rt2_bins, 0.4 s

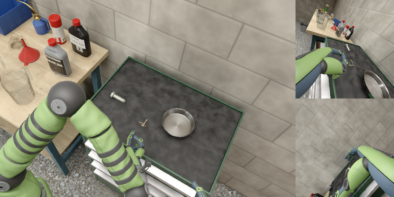R 578 -1 256, -15 98 -11, 99 16 6, 118, tips 15 -28 141, 23 110 144, 6 110 144. L 571 249 77, 69 49 -53, 61 -79 7, 0, tips 35 -91 108, 30 -119 144, 5 -30 67. Camera 400 -144 1031, 20 53 -82, 96 -26 7

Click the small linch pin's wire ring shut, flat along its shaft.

0 128 128 128 128 128 128 0 128 128 128 128 128 128 128 128 128 155 155 104 128 128 130 255 128 128 128 128 128 128 128 128 128
